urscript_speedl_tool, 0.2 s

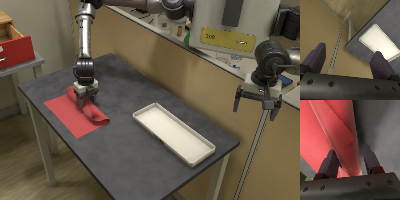R -253 840 1084, -5 100 -3, 77 5 64, 53. L 327 549 692, 0 100 0, -94 0 34, 94. Base. Camera 876, 2 60 80, 100 -4 0

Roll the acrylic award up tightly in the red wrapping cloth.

speedl(in_tool([0.000, 0.014, 0.001, 0.97, 0.00, 0.00]), a=5) # right
rq_move(111) # right
speedl(in_tool([0.000, 0.000, 0.000, 0.00, 0.00, 0.00]), a=5) # left
rq_move(0) # left
set_base([0.000, 0.000, 0.00])
